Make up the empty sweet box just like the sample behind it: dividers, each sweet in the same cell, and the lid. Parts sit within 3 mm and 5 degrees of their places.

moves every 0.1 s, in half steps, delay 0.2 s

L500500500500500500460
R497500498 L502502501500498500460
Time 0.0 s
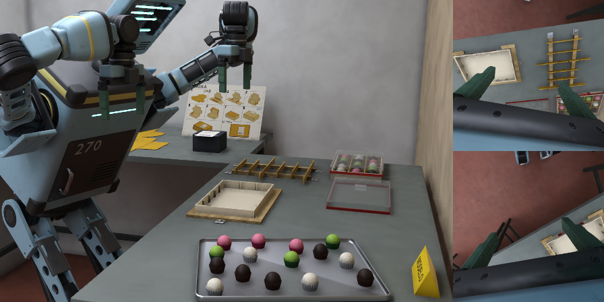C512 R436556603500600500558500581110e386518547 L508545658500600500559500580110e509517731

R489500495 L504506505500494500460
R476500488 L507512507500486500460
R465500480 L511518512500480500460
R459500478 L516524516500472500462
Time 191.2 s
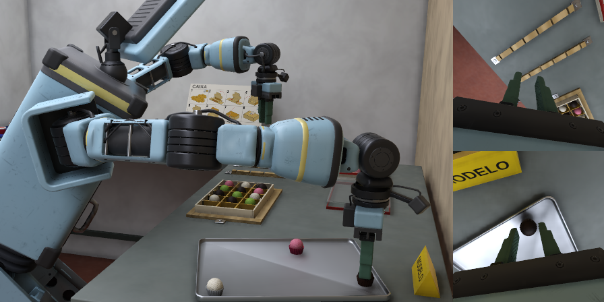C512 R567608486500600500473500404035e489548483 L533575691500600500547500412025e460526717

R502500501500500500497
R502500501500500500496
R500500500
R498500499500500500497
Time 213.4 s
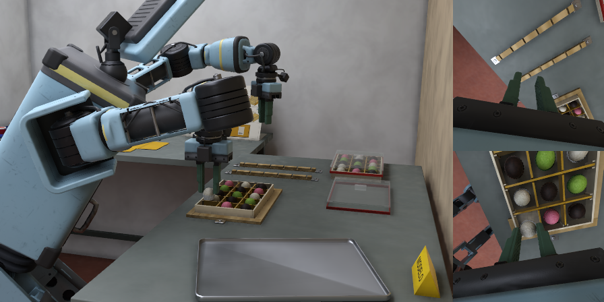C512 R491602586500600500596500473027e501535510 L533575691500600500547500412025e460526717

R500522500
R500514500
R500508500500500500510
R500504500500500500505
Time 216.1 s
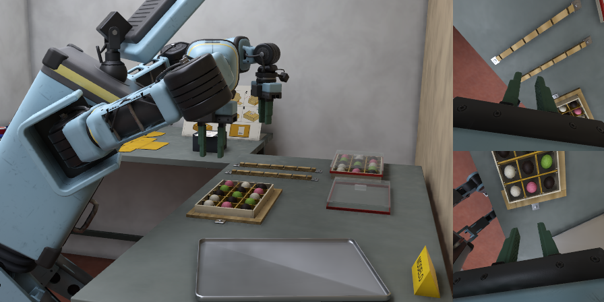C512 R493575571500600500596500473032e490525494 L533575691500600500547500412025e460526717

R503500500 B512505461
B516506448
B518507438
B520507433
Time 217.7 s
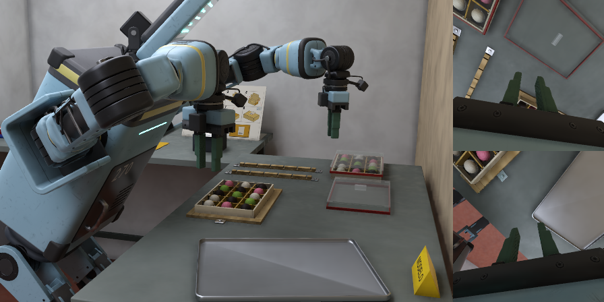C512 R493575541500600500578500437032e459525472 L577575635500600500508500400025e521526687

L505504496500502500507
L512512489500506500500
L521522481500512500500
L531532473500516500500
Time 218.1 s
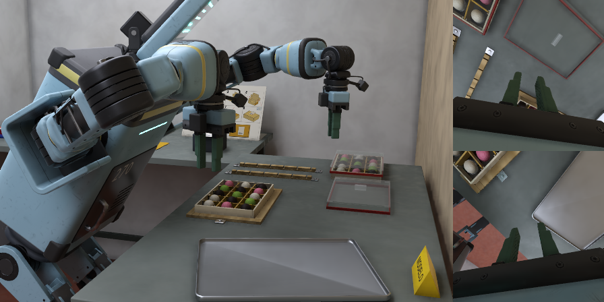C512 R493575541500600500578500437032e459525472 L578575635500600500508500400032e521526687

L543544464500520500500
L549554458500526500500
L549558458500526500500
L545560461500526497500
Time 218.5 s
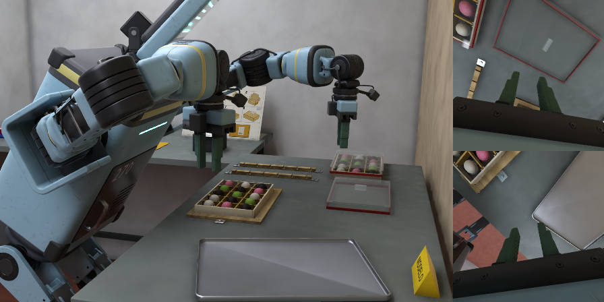C512 R493575541500600500578500437032e459525472 L584582629499600500496500400032e526530679

L535554471500522497500
L524544480498516499500
L512530489500510500500
L506520495500506500500
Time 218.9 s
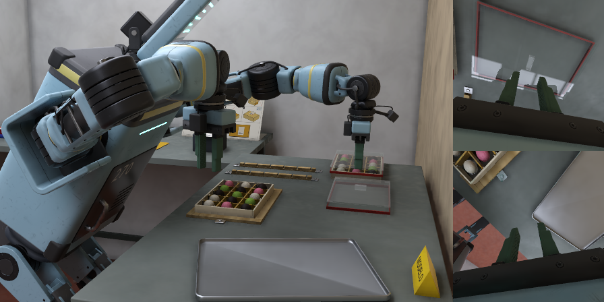C512 R493575541500600500578500437032e459525472 L593594621500600500477500403032e531539666

L503510500
hold
L500500500
hold
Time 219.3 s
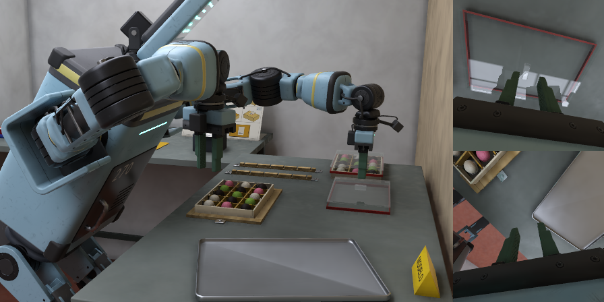C512 R493575541500600500578500437032e459525472 L595599619499600500472500404032e532542662

hold
L499506502
L498516506
L499526509501500498500
L498534506
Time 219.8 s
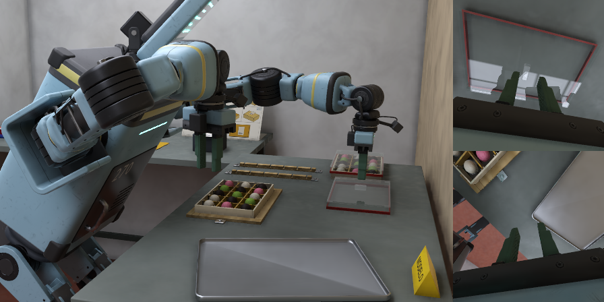C512 R493575541500600500578500437032e459525472 L595600619500600500472500404032e532542663

L499534502
L500528500
L500518500
L500512500
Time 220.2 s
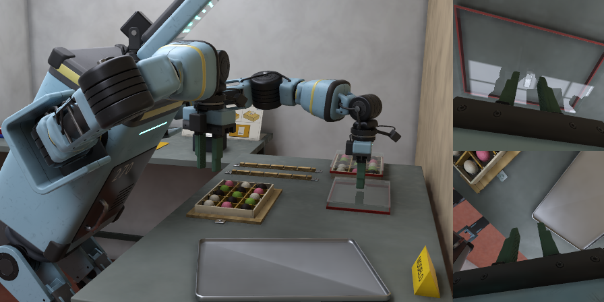C512 R493575541500600500578500437032e459525472 L595607620500600500472500404032e532545665

hold
hold
L500500500500500500493
hold
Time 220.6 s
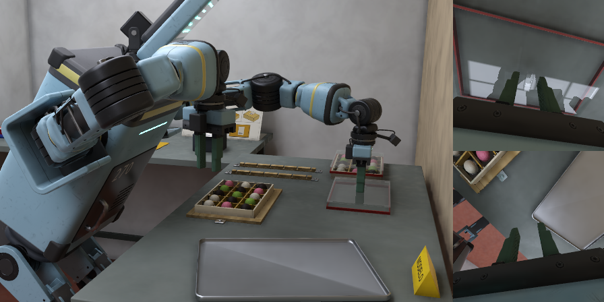C512 R493575541500600500578500437032e459525472 L595609620500600500472500404032e532546665

L500500500500500500493
hold
L500500500500500500493
hold
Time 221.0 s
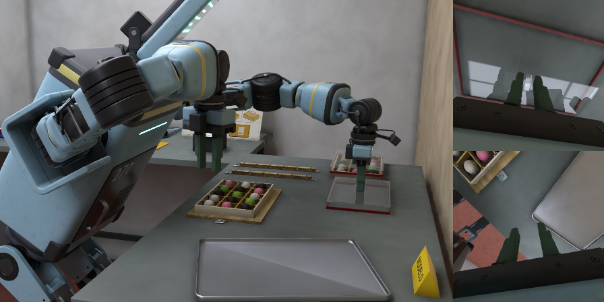C512 R493575541500600500578500437032e459525472 L595609620500600500472500404018e532546665

L500500500500500500496
hold
L500500500500500500496
hold
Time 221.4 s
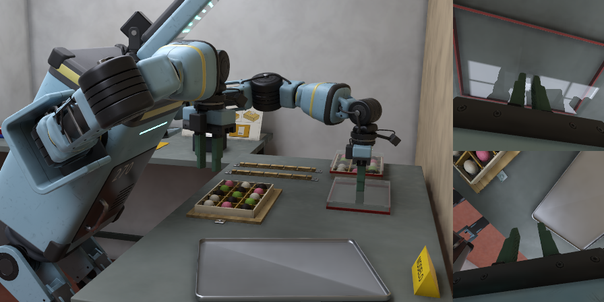C512 R493575541500600500578500437032e459525472 L595609620500600500472500404011e532546665

hold
L500490500
L498476499
L494454498
L481442496
L450446492e485454538
L419460487e481454555
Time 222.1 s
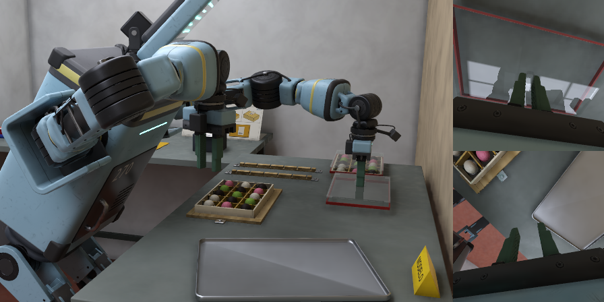C512 R493575541500600500578500437032e459525472 L594604620500600500472500404011e532544665

L402472483e479464558
L398480482e479470551
L396484481e480474542
L396488481e481476533
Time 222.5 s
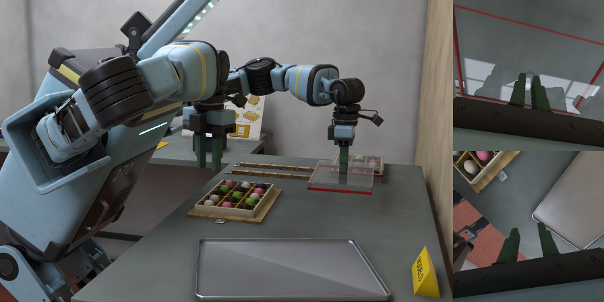C512 R493575541500600500578500437032e459526472 L579595618501600500472501404011e528535676

L395490480e482478529
L393492481e485480521
L396496481e487482515
L395498480e490482508
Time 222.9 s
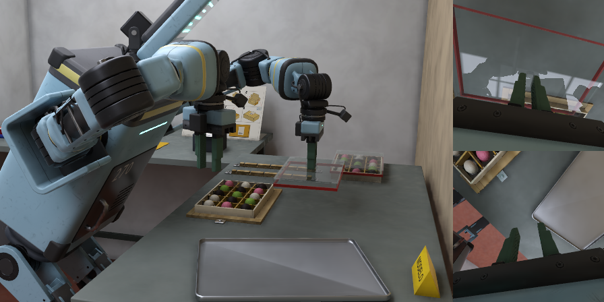C512 R493575541500600500578500437032e459525472 L556592614501600500472500404011e524529684

L395500480e492482501
L396502481e495482494
L397508479e499484484
L403512481e501484478
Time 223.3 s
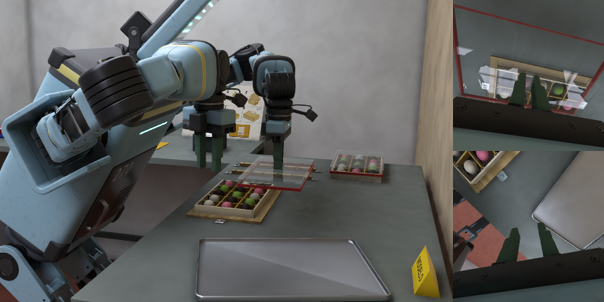C512 R493575541500600500578500437032e459525472 L534591610501600500472500404011e521525685

L418518484e503488475
L438522488e504492476
L466524493
L487524498
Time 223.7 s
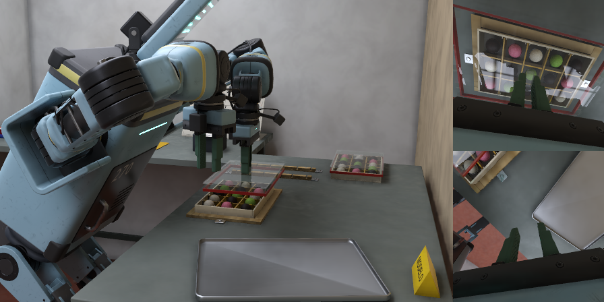C512 R493575541500600500578500437032e459526472 L513594606500600500472500404011e521522681

L498514499
hold
L500500500
hold
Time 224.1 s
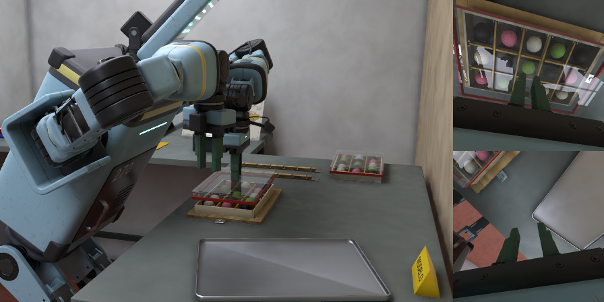C512 R493575541500600500578500437032e459525472 L508599605500600500472500404011e522522678

hold
L502504501
L502508501
L502510501
L502512501498500499500
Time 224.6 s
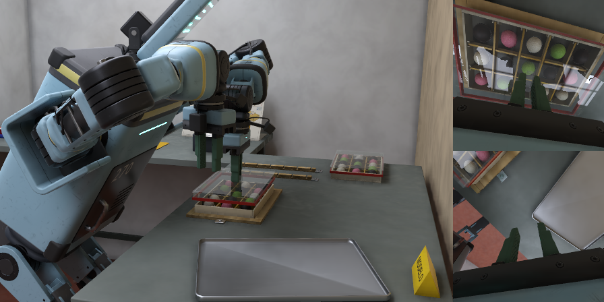C512 R493575541500600500578500437032e459525472 L508599606500600500472500404011e522523678

L502512501
L500508500
L500508500
L500508500
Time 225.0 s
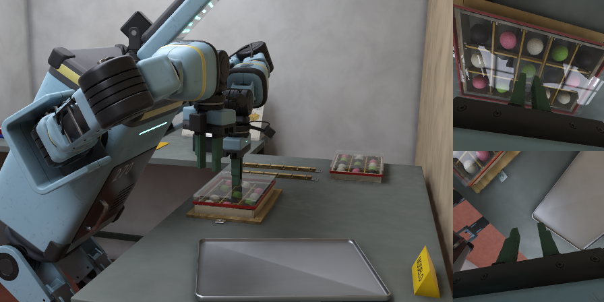C512 R493575541500600500578500437032e459525472 L509602606500600499472500404011e523524679

L500508500
hold
L500500500
hold
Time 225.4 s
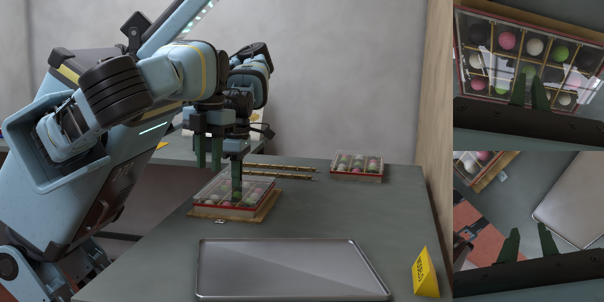C512 R493575541500600500578500437032e459525472 L509603606500600499472499404011e523525678

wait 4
L500506500
L500512500502500501500
L500518500
L499522502
L499520502
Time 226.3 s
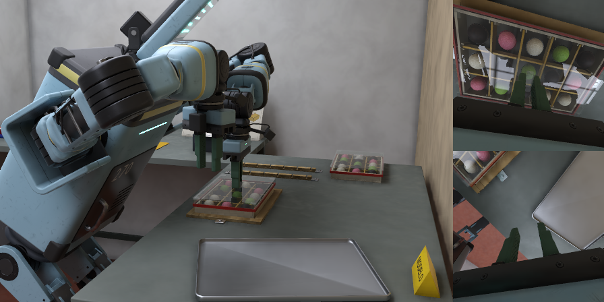C512 R493575541500600500578500437032e459525472 L509604606500600500472500404011e524525678

L499522502
L499524502
L499526502
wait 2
L499520502
L499512502
L499508502
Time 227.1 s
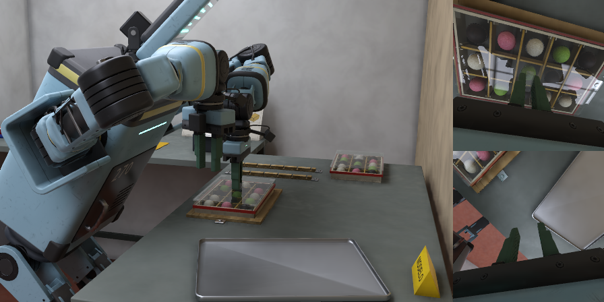C512 R493575541500600500578500437032e459526472 L509604606500600500472500404011e524526678

L499502502
L499500502
L499498502
hold
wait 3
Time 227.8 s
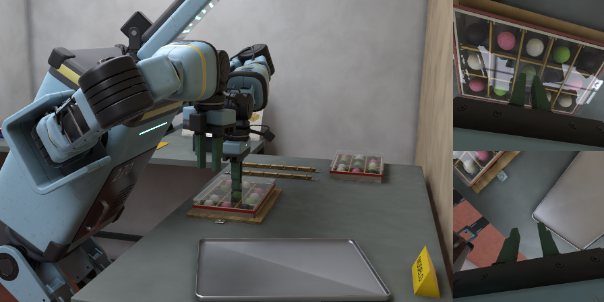C512 R493575541500600500578500437032e459525472 L509604606500600500472500404011e524526678

hold
hold
L500500500500500500514
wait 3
L500498500
L500490500
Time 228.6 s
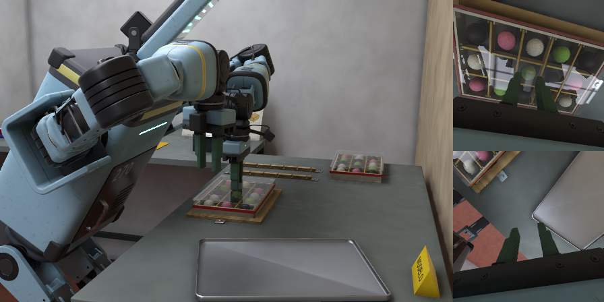C512 R493575541500600500578500437032e459525472 L509604606500600500472500404025e524526678

L500480500
L500462500
L500444500
L500428500e490488515
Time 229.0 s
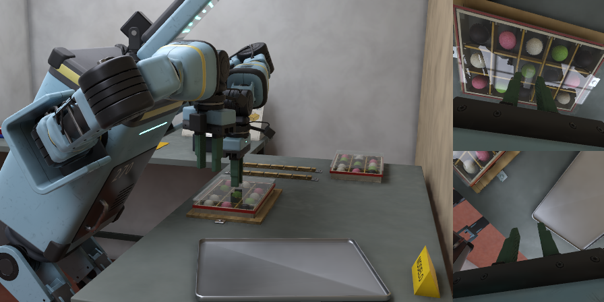C512 R493575541500600500578500437032e459525472 L509601606500600500472500404025e523525679

L500420500e495500514
L500426500e499504509
L500440500502500501500
L499460502
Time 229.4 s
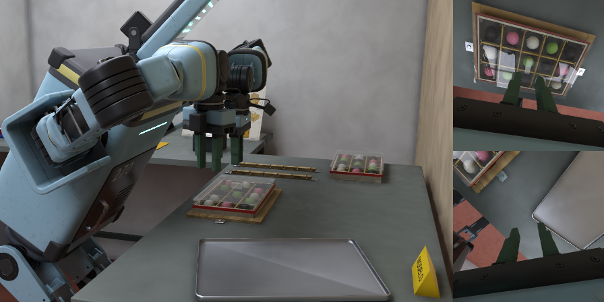C512 R493575541500600500578500437032e459525472 L509585606501600500472500404025e521522682

L500474500
L500488500
hold
hold
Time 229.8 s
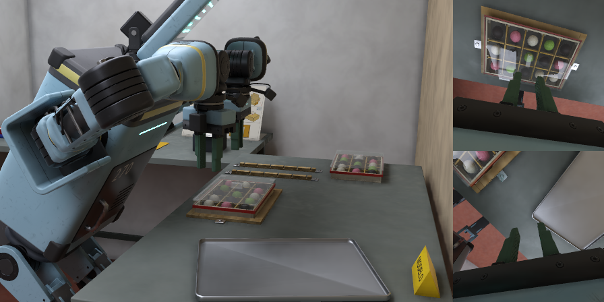C512 R493575541500600500578500437032e459525472 L509577606500600500472500404025e520521682

hold
hold
hold
hold
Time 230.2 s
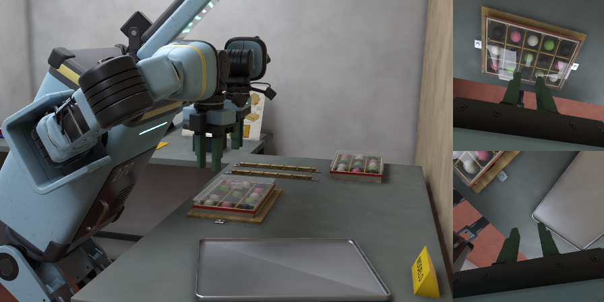C512 R493575541500600500578500437032e459525472 L509577606500600500472500404025e520520682

hold
hold
hold
hold
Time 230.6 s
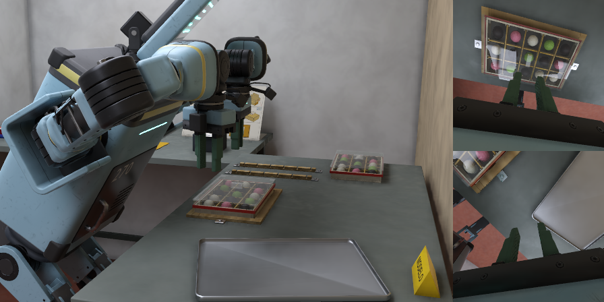C512 R493575541500600500578500437032e459525472 L509577606500600500472500404025e520520682

done
